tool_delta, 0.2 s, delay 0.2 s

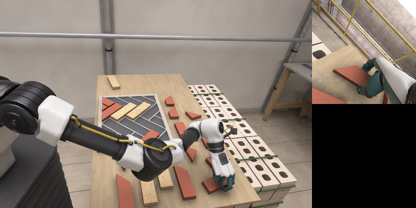R 315 695 501, 0 100 0, 41 0 -91, 44, tips 15 17 124, 24 76 125, 7 76 125, -10 40 64, -21 39 58. Base. Camera 1616, 5 57 82, 100 -8 0

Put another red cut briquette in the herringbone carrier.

R499499499500500500484t503533490i498481496m499482495r500500496l501500496 B500500500
